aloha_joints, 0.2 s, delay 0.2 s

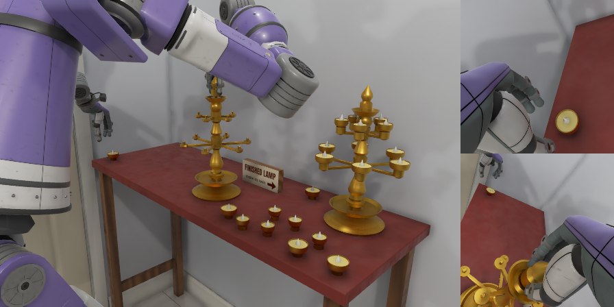R joints 73 38 -39 116 67 -86 4, 471 -83 303, 0 0 -100, 60 80 0, 18, tips 13 29 124, 23 63 125, 6 61 125, -10 43 56. L joints 44 66 -41 96 31 -52 61, 506 426 99, 4 2 -100, -92 -40 -4, 46, tips 15 -16 125, 24 -78 125, 6 -77 125, -10 -40 66. Torso joints 465. Base. Camera -407 -649 431, 82 49 -29, 51 -86 1
[0.771, 1.155, -0.715, 1.668, 0.543, -0.903, 1.056, 0.48, 0.015, -0.016, 0.125, 0.024, -0.078, 0.125, 0.006, -0.077, 0.125, -0.010, -0.040, 0.066, 1.276, 0.668, -0.676, 2.026, 1.177, -1.502, 0.076, 0.19, 0.013, 0.029, 0.124, 0.023, 0.063, 0.125, 0.006, 0.061, 0.125, -0.010, 0.043, 0.056, 0.465, 0.000, 0.000, 0.000]

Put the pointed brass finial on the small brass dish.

[0.771, 1.154, -0.715, 1.667, 0.543, -0.903, 1.056, 0.48, 0.015, -0.016, 0.125, 0.024, -0.078, 0.126, 0.006, -0.078, 0.125, -0.010, -0.040, 0.065, 1.301, 0.573, -0.793, 2.194, 0.693, -1.815, 0.896, 0.03, 0.015, 0.042, 0.121, 0.022, 0.057, 0.123, 0.006, 0.054, 0.122, -0.010, 0.043, 0.056, 0.465, 0.000, 0.000, 0.000]
